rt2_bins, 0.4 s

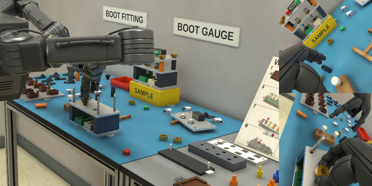R 368 -11 95, -7 4 -100, 41 91 1, 17, tips 12 23 105, 19 51 106, 5 53 105, -9 36 47, -18 35 43. L 433 148 122, 0 0 -100, -100 -3 0, 81, tips 13 11 103, 20 -89 104, 6 -89 105, -8 -34 56, -18 -33 50. Base. Camera -338 -1383 549, 54 80 -27, 83 -55 4

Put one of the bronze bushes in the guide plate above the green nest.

0 128 128 121 128 128 128 251 128 128 128 128 128 128 128 128 128 128 128 128 128 128 128 150 150 124 128 128 128 66 128 116 129 128 139 129 128 139 128 128 128 128 128 128 128 128 128 128
